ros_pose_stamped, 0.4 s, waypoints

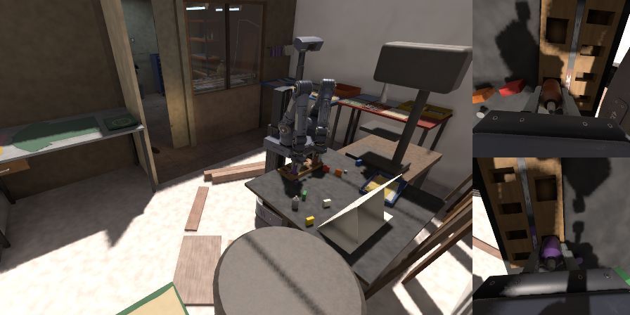R 253 -326 865, 0 -1 -100, 99 -12 0, 36. L 279 -108 865, 0 0 -100, -99 11 0, 37. Base. Camera 989 -1538 1759, -64 58 -51, 67 74 0
right_pose: {position: {x: 0.2534, y: -0.3262, z: 0.8649}, orientation: {x: 0.747, y: 0.665, z: -0.001, w: 0.004}}
right_gripper: {position: 0.0364}
left_pose: {position: {x: 0.2786, y: -0.1077, z: 0.8646}, orientation: {x: -0.666, y: 0.746, z: -0.001, w: 0.001}}
left_gripper: {position: 0.0365}
base: {forward: 0.0000, left: 0.0000, turn_left: 0.000}

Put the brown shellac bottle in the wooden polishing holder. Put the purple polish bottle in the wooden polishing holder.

right_pose: {position: {x: 0.2527, y: -0.3263, z: 0.8550}, orientation: {x: 0.746, y: 0.665, z: -0.001, w: 0.004}}
right_gripper: {position: 0.0308}
left_pose: {position: {x: 0.2784, y: -0.1079, z: 0.8543}, orientation: {x: -0.668, y: 0.744, z: -0.001, w: 0.001}}
left_gripper: {position: 0.0309}
base: {forward: -0.0001, left: -0.0001, turn_left: 0.000}
